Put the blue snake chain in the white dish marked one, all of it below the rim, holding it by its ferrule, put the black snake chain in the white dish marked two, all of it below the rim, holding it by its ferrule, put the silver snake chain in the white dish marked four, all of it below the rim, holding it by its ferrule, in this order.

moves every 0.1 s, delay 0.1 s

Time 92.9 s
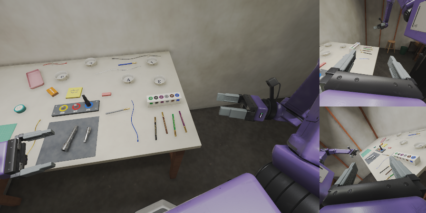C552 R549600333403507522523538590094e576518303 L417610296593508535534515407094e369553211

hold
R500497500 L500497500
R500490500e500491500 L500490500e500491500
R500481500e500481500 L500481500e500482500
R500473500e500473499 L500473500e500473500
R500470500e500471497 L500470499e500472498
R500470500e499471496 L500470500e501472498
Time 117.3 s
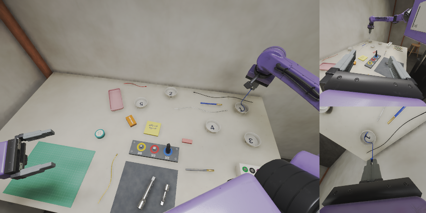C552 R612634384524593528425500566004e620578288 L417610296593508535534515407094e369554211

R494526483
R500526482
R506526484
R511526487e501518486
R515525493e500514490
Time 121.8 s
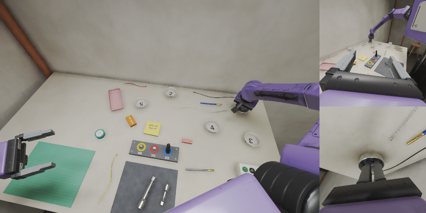C552 R613671381524593528425500566013e611565303 L417610296593508535534515407094e369554211

R500486500
R501476500
R501471499
R497466501500498500500e512502480
R489459505500492500500e501475493
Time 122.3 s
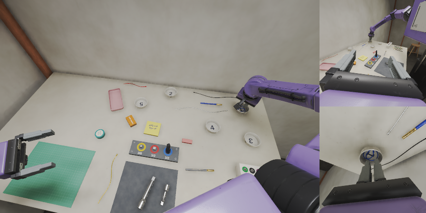C552 R613663382524593528424499566013e615567298 L417610296593508535534515407094e369554211

R481455510501485500500e490453504
R472461515502477499500e486453507
R464474517503471500503e486468509
R459488519503468500500e489484509
R458496520504467500500e494499509
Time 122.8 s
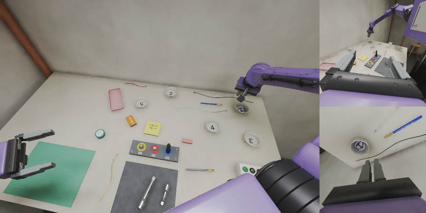C552 R603647387515592536409498541016e613553298 L417610296593508535534515407094e370554211

R458499521504466500500
R457500521504466500500
R457499520504466501500
R457500519504467501500
R457501519504467501500
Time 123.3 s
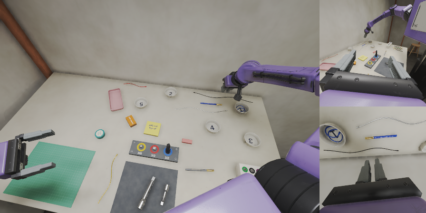C552 R584647395494590543400497492016e611556302 L417610296593508535534515407094e369554211

R456504520504466500503
R455508522504466500500
R456515522504468501500
R460526522504474501500
R467536520503481501500
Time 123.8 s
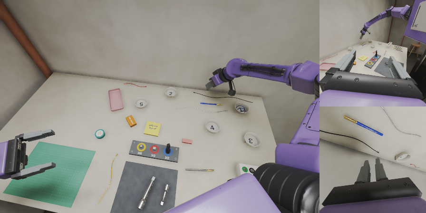C552 R565650404473588540416499446019e603561311 L417610296593509535534515407094e369554211

R476542518
R484541514
R490532510
R495522507
R498511504501500500500
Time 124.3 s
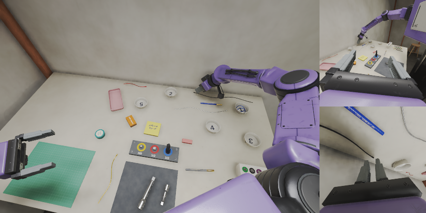C552 R556666411468587537424500435019e591572321 L417610296593509535534515407094e369554210

R500505501
hold
hold
hold
hold
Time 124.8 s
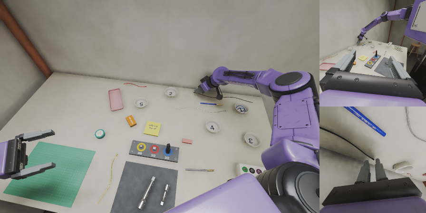C552 R555668412468587538424500435019e589575322 L417610296593508535534515407094e369554211

hold
hold
hold
hold
hold
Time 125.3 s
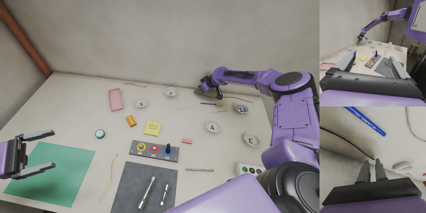C552 R555668412468587538424500435019e589575322 L417610296593508535534515407094e369554211

hold
hold
hold
hold
hold
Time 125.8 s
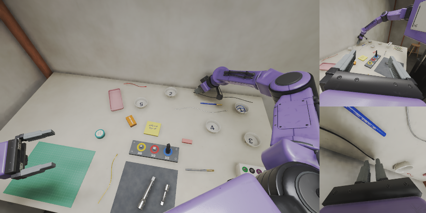C552 R555668412468587538424500435019e589575322 L417610296593508535534515407094e369554211

hold
hold
hold
hold
hold
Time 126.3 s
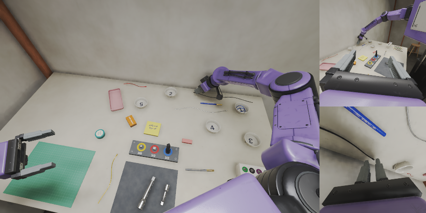C552 R555668412468587538424500435019e589575322 L417610296593508535534515407094e369554211

hold
hold
hold
hold
hold
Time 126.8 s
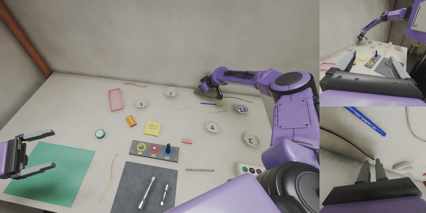C552 R555668412468587538424500435019e589575322 L417610296593508535534515407094e369554211

hold
hold
R497502502502499502500
R495504505504497505497
R493507508507496507500
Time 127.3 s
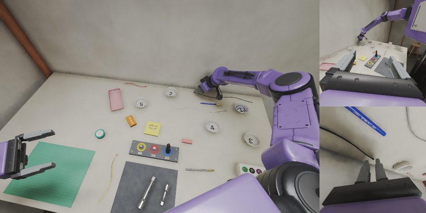C552 R555668412467586539424500435019e589575322 L417610296593508535534515407094e369554211

R492508509509495508500
R492509509509496507500
R493509508507497506500
R494508506
R496507504
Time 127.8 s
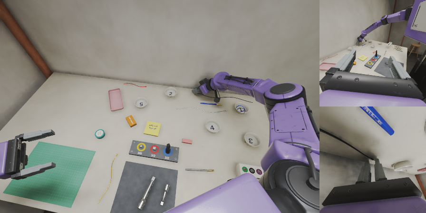C552 R552672416456577545428500430016e589584321 L417610296593509535534515407094e369554211

R497504503
hold
hold
hold
R500501501500500500484
hold
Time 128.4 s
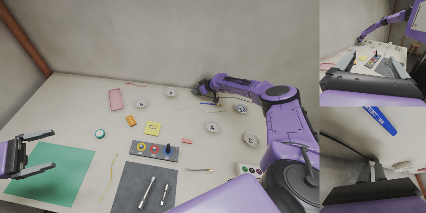C552 R551673417455577546428500430016e587586322 L417610296593508535534515407094e369554211

hold
hold
hold
hold
R500498499
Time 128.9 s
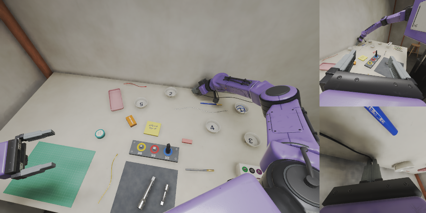C552 R551673417455577546428500430004e588587321 L417610296593508535534515407094e369554211

R500495497
R502488496500501500500
R505482495
R508474494499502500500
R510470494498502499500
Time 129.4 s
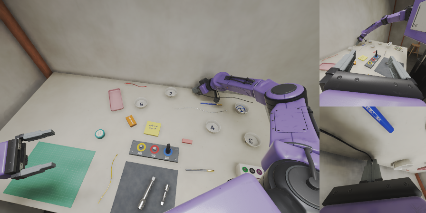C552 R551670415456577546428500431004e590583320 L417610296593508535534515407094e369554211

R513463493497503499500
R515458493497504498500e522471487
R518451492497505498500
R520447491497506498500
R523442492496507498500
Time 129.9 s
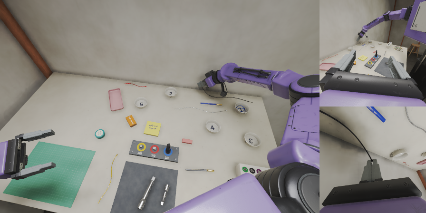C552 R557654412459579546424499435004e599571315 L417610296593508535534515407094e369554211

R525440494496507498500
R526439495495507497500
R526439495495507497500
R527439495495508497500
R527438495495508497500e510492486
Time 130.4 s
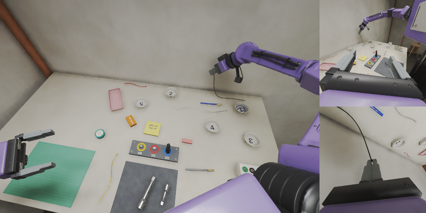C552 R567628410467583546418498443004e608562306 L417610296593508535534515407094e369554211

R527438496495508497500
R527438496495508497500
R526438496495508497500
R524439496496508497500
R518442497496508497500
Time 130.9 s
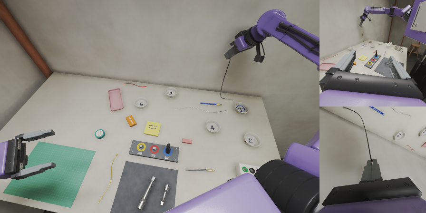C552 R579602408475587543412498453004e611557302 L417610296593508535534515407094e369554211

R511446499496508497500
R502452502496507497500
R493458505497506498500
R483465507498506498500
R474472509499505499500e477481513
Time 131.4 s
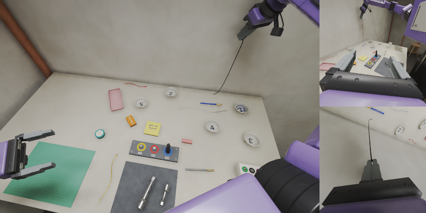C552 R583580408483590541407499463004e605547304 L417610296593508535534515407094e369554211

R464479510499505499500e474483515
R455486512500504500500
R446493513500504500500
R440498513501504500500
R437502512501503500500
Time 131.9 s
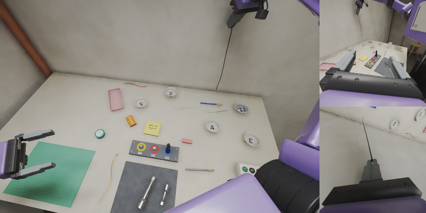C552 R567571412487591541405500470004e594539310 L417610296593509535534515407094e369554211

R436504511501503500500
R436505509501503501500
R437506507501503501500e463496514
R442506506e466499513
R447506504501502500500e467500511
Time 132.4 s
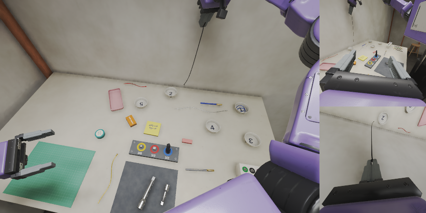C552 R540572416489590542403500475004e577534317 L417610296593508535534515407094e369554211

R454505503501502500500
R461504502501502500500
R468503502
R474503501501501501500
R481503501
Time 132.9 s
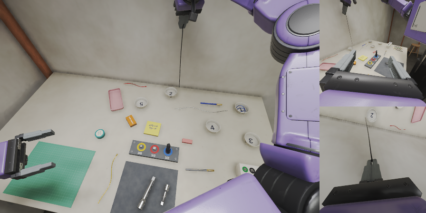C552 R520575418491590543402500478004e564534320 L417610296593508535534515407094e369554211

R488502500
R494501500
hold
hold
hold
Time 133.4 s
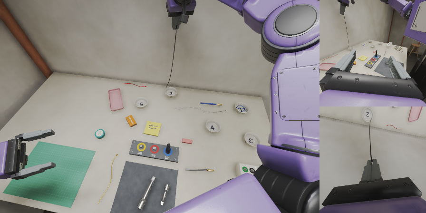C552 R514576418490589544402500479004e560535321 L417610296593508535534515407094e369554211

hold
hold
hold
hold
hold
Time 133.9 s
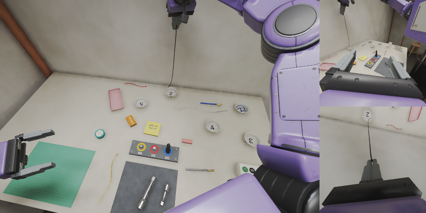C552 R514576418490589544402500479004e560535321 L417610296593508535534515407094e369554211

hold
hold
hold
R500506500499501500500
R499513500
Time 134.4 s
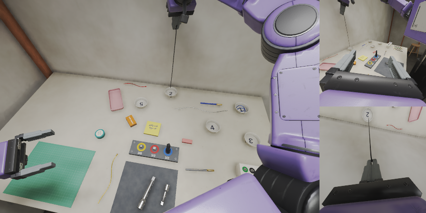C552 R515576418490589544402500479004e560535321 L417610296593508535534515407094e369554211

R498521498499500499500
R498524496499500499500
R501526493
R504525491499500500500e514503500
R510525493499500500500e516505501
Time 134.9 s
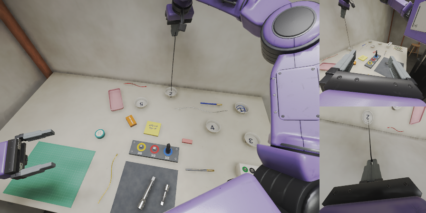C552 R514584417491590542402500479004e562536321 L417610296593508535534515407094e369554210

R513526498498500500500
R513526506
R508527513
R501526517
R494526517
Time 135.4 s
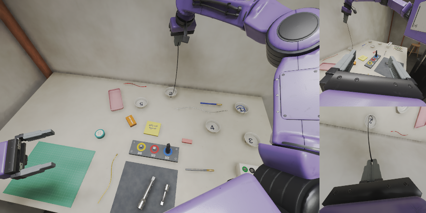C552 R518595417491591540402500479004e565539323 L417610296593509535534515407094e369554211

R489525513500500500500
R485525509
R483525502
R483525496
R486525490
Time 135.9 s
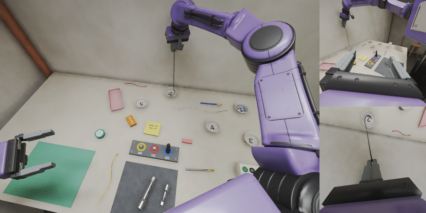C552 R514606423491591540402500479004e558547327 L417610296593508535534515407094e369554210

R490525486e505500500
R496525483e511499499
R502526482
R509526484
R513526487
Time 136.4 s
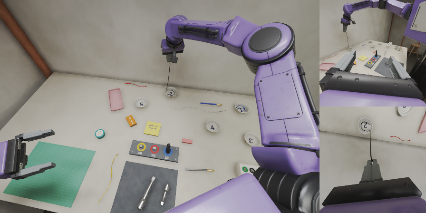C552 R510617417492591540402500479004e560547327 L417610296593508535534515407094e369554211

R517526493
R517525500
R517526507
R514526512
R508526515
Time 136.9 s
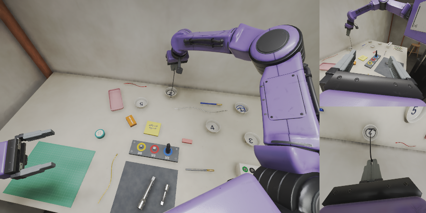C552 R517629415491591540402500479004e564549327 L417610296593508535534515407094e369554211

R502526517
R495525516
R489525514
R484525509
R483526504
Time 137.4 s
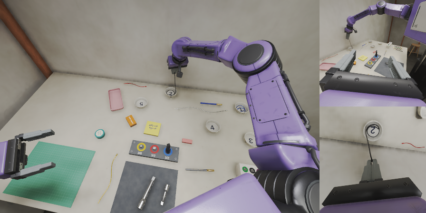C552 R517640421491591540402500479004e558559330 L417610296593509535534515407094e369554210

R483525497
R485525491e491512502
R489525486e497506501
R495526483e502502500
R501526481e505498500
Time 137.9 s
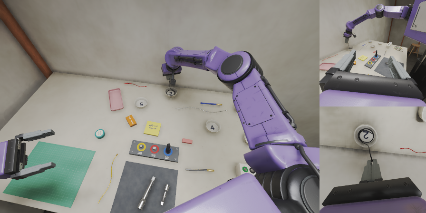C552 R510651420492591540402500479004e552566331 L417610296593508535534515407094e369554211

R505526480e506497500
R510525483e509500500
R513525488
R514525494
R513524500
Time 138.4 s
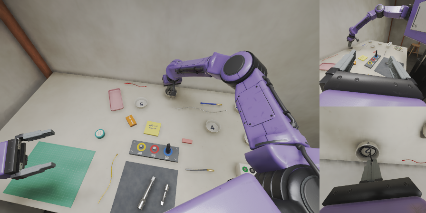C552 R513662413492591540402500479004e555566331 L417610296593508535534515407094e369554211

R510520503
R506514505
R503508503
R501504501
hold
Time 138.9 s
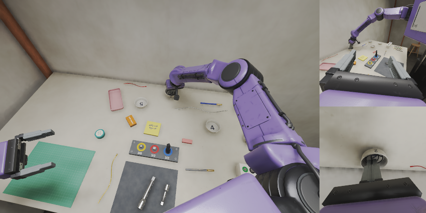C552 R517670413491591540402500479004e555572331 L417610296593508535534515407094e369554210

hold
hold
hold
hold
hold
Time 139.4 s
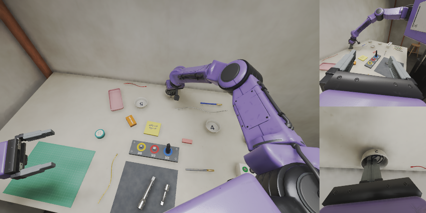C552 R517671414491591540402500479004e555572331 L417610296593508535534515407094e369554211

hold
hold
hold
hold
R500500500500500500510
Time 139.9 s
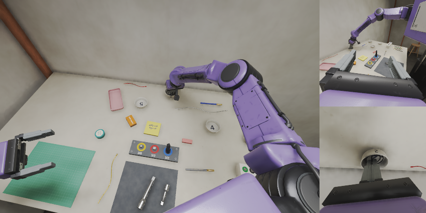C552 R517671414491591540402500479004e555572331 L417610296593508535534515407094e369554211

R500500500500500500509
hold
hold
hold
hold
